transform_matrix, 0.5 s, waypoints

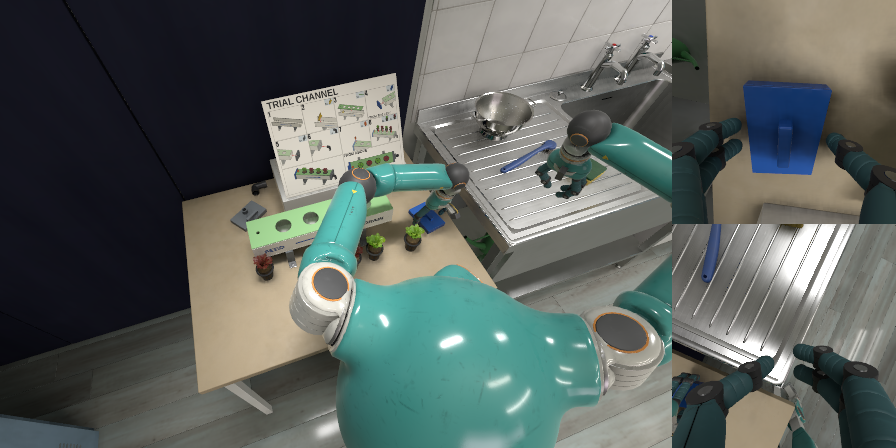R 487 -284 264, 23 -22 -95, -54 -84 7, 18, tips 0 -18 145, 12 17 146, -12 17 146. L 529 0 24, 15 13 -98, -65 76 0, 84, tips 0 51 146, 12 -50 147, -12 -50 147. Base. Camera -201 155 933, 57 13 -81, 19 -98 -2
right matrix: 0.811 -0.540 0.226 0.487 -0.497 -0.839 -0.223 -0.284 0.310 0.068 -0.948 0.264; gripper: 0.018; thumb: 0.000 -0.018 0.145; index: 0.012 0.017 0.146; middle: -0.012 0.017 0.146
left matrix: -0.742 -0.654 0.149 0.529 -0.640 0.756 0.134 0.000 -0.201 0.004 -0.980 0.024; gripper: 0.084; thumb: 0.000 0.051 0.146; index: 0.012 -0.050 0.147; middle: -0.012 -0.050 0.147
base: 0.000 0.000 0.000

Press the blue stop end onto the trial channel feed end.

right matrix: 0.810 -0.540 0.228 0.487 -0.499 -0.840 -0.215 -0.284 0.308 0.061 -0.950 0.264; index: 0.012 0.016 0.146
left matrix: -0.739 -0.655 0.157 0.529 -0.640 0.756 0.139 0.000 -0.210 0.002 -0.978 0.018; gripper: 0.082; thumb: 0.000 0.049 0.146; index: 0.012 -0.048 0.147; middle: -0.012 -0.048 0.147
